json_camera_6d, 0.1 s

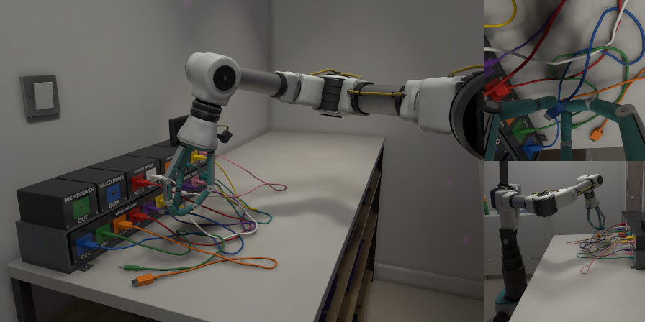R -135 103 819, -30 93 21, 32 30 -90, 9, tips 0 -17 199, 5 4 197, -6 6 198. Base. Camera 393, -1 -97 -25
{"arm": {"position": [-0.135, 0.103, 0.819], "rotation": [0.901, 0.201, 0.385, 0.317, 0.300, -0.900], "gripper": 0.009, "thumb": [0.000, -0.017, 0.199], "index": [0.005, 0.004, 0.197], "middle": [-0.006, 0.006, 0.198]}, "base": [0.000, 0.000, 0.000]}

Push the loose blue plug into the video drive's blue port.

{"arm": {"position": [-0.139, 0.102, 0.817], "rotation": [0.905, 0.205, 0.373, 0.305, 0.301, -0.904], "gripper": 0.000, "thumb": [0.000, -0.009, 0.196], "index": [-0.001, 0.000, 0.195], "middle": [0.002, -0.002, 0.194]}, "base": [0.000, 0.000, 0.000]}
